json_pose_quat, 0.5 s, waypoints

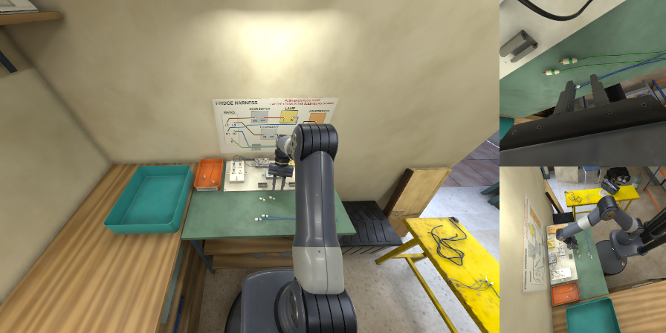R 517 17 81, -48 9 -87, -19 -98 0, 28. Base. Head 0 45. Camera 23 154 728, 71 0 -71, 0 -100 0
{"arm": {"position": [0.517, 0.017, 0.081], "rotation": [0.022, -0.964, 0.093, 0.249], "gripper": 0.028}, "base": [0.000, 0.000, 0.000], "head": [0.000, 0.786]}

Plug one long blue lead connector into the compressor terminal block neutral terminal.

{"arm": {"position": [0.483, 0.035, 0.081], "rotation": [0.113, -0.886, 0.332, 0.305]}, "head": [-0.003, 0.786]}
